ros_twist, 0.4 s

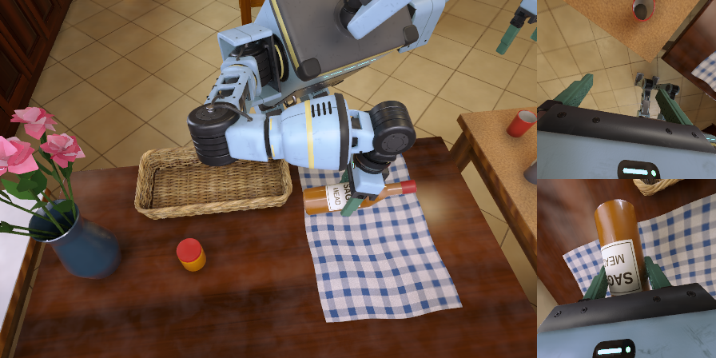R 522 -222 134, -3 -22 -97, -88 47 -8, 59. L 387 364 252, 0 0 -100, 0 -100 0, 110. Base. Camera 789 -528 760, -51 24 -83, 44 90 -2

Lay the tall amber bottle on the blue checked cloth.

right_twist: {linear: {x: 0.022, y: 0.087, z: -0.127}, angular: {x: -0.40, y: 0.35, z: 0.18}}
right_gripper: {position: 0.049}
left_twist: {linear: {x: 0.000, y: 0.000, z: 0.000}, angular: {x: 0.00, y: 0.00, z: 0.00}}
left_gripper: {position: 0.110}
cmd_vel: {linear: {x: 0.000, y: 0.000}, angular: {z: 0.000}}
